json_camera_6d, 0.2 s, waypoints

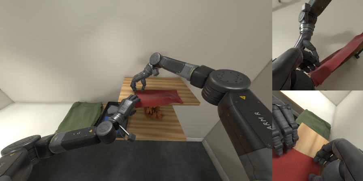R 16 -1 608, 1 81 58, -100 -3 6, 27, tips 15 26 124, 21 68 125, 4 68 125, -12 69 122, -27 71 109. L 2 90 540, 41 6 91, -29 95 7, 56, tips 15 -11 125, 21 -82 126, 4 -82 125, -12 -82 122, -27 -81 111. Base. Head 0 35. Camera 707, 0 -81 -58
{"right": {"position": [0.016, -0.001, 0.608], "rotation": [-0.069, 0.580, -0.811, -0.998, -0.035, 0.060], "gripper": 0.027, "thumb": [0.015, 0.026, 0.124], "index": [0.021, 0.068, 0.125], "middle": [0.004, 0.068, 0.125], "ring": [-0.012, 0.069, 0.122], "little": [-0.027, 0.071, 0.109]}, "left": {"position": [0.002, 0.090, 0.540], "rotation": [0.866, 0.293, -0.405, -0.290, 0.954, 0.069], "gripper": 0.056, "thumb": [0.015, -0.011, 0.125], "index": [0.021, -0.082, 0.126], "middle": [0.004, -0.082, 0.125], "ring": [-0.012, -0.082, 0.122], "little": [-0.027, -0.081, 0.111]}, "base": [0.000, 0.000, 0.000], "head": [0.001, 0.618]}

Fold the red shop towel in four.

{"right": {"position": [0.016, 0.002, 0.610], "rotation": [-0.069, 0.581, -0.811, -0.998, -0.035, 0.060], "gripper": 0.027, "thumb": [0.015, 0.026, 0.124], "index": [0.021, 0.068, 0.126], "middle": [0.004, 0.067, 0.125], "ring": [-0.012, 0.069, 0.122], "little": [-0.027, 0.071, 0.109]}, "left": {"position": [0.002, 0.090, 0.540], "rotation": [0.866, 0.292, -0.405, -0.290, 0.955, 0.068], "gripper": 0.055, "thumb": [0.015, -0.011, 0.125], "index": [0.021, -0.082, 0.126], "middle": [0.004, -0.082, 0.125], "ring": [-0.012, -0.083, 0.122], "little": [-0.027, -0.084, 0.110]}, "base": [0.000, 0.000, 0.000], "head": [0.001, 0.618]}
